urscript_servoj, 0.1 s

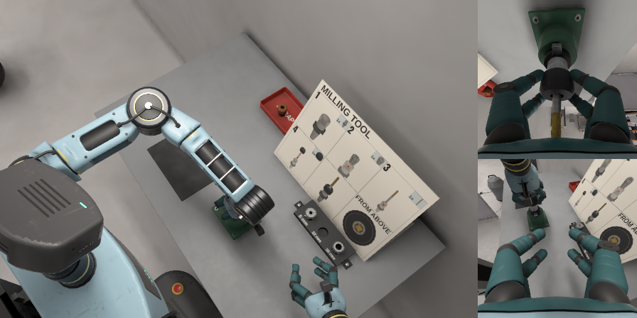R joints -18 37 27 124 -83 81 -145, 398 -250 201, 37 79 -50, 91 -42 0, 33, tips 18 -25 131, 19 24 131, -19 25 131, -19 -25 131. L joints 94 -1 -110 88 -91 96 -103, 408 19 124, 9 45 -89, -98 19 0, 35, tips 20 25 129, 19 -26 131, -19 -22 130, -19 21 130. Torso joints 782. Base. Camera 169 -318 1189, 28 35 -89, 74 -67 -4
servoj([-0.3088, 0.6528, 0.4752, 2.1585, -1.4424, 1.4163, -2.5311]) # right
rq_move(180) # right
set_thumb([0.018, -0.025, 0.131]) # right
set_index([0.019, 0.024, 0.131]) # right
set_middle([-0.019, 0.025, 0.131]) # right
set_ring([-0.019, -0.025, 0.131]) # right
servoj([1.6491, -0.0178, -1.9263, 1.5287, -1.5875, 1.6826, -1.8028]) # left
rq_move(176) # left
set_thumb([0.020, 0.025, 0.129]) # left
set_index([0.019, -0.026, 0.131]) # left
set_middle([-0.019, -0.022, 0.130]) # left
set_ring([-0.019, 0.021, 0.130]) # left
set_torso([0.782])
set_base([0.000, 0.000, 0.0000])

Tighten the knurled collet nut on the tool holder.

servoj([-0.3077, 0.6536, 0.4749, 2.1570, -1.4424, 1.4164, -2.5309]) # right
rq_move(178) # right
set_middle([-0.019, 0.024, 0.131]) # right
servoj([1.7042, 0.0200, -1.9633, 1.7091, -1.7149, 1.6013, -2.0369]) # left
rq_move(209) # left
set_thumb([0.019, -0.004, 0.117]) # left
set_index([0.019, 0.019, 0.104]) # left
set_middle([-0.019, 0.018, 0.106]) # left
set_ring([-0.019, -0.018, 0.105]) # left
set_base([0.000, 0.000, -0.0001])
